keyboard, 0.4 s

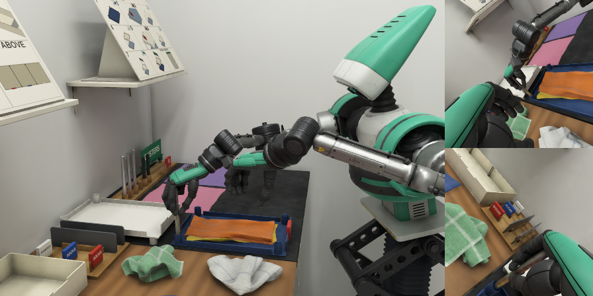R -120 455 1108, -20 98 -4, -96 -20 -22, 3, tips 15 38 125, 23 54 125, 6 58 125, -10 42 58, -21 41 53. L 63 346 926, -15 97 20, 62 26 -75, 41, tips 15 -19 124, 21 -75 125, 4 -75 125, -13 -75 122, -28 -77 110. Base. Camera 556, 0 25 97, 100 0 0

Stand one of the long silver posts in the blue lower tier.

R> f10 x3
